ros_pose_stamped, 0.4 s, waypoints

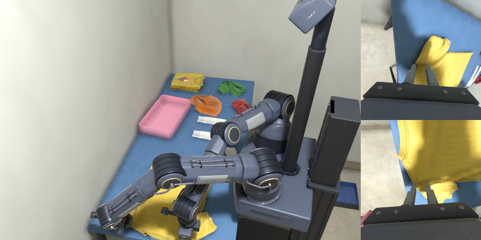R 288 333 41, 2 -20 -98, 10 -97 20, 26. L 550 360 37, 5 -52 -85, 8 -85 52, 26. Base. Camera 28 1018 1159, 30 -74 -60, -93 -36 -3
right_pose: {position: {x: 0.2884, y: 0.3327, z: 0.0411}, orientation: {x: 0.994, y: 0.049, z: 0.005, w: 0.102}}
right_gripper: {position: 0.0260}
left_pose: {position: {x: 0.5497, y: 0.3598, z: 0.0374}, orientation: {x: 0.961, y: 0.048, z: 0.014, w: 0.272}}
left_gripper: {position: 0.0262}
base: {forward: 0.0000, left: 0.0000, turn_left: 0.000}

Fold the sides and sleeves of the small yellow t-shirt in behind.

right_pose: {position: {x: 0.2884, y: 0.3325, z: 0.1013}, orientation: {x: 0.996, y: 0.049, z: 0.002, w: 0.077}}
right_gripper: {position: 0.0360}
left_pose: {position: {x: 0.5479, y: 0.3722, z: 0.0924}, orientation: {x: 0.976, y: 0.049, z: 0.012, w: 0.210}}
left_gripper: {position: 0.0362}
base: {forward: -0.0002, left: -0.0001, turn_left: 0.000}
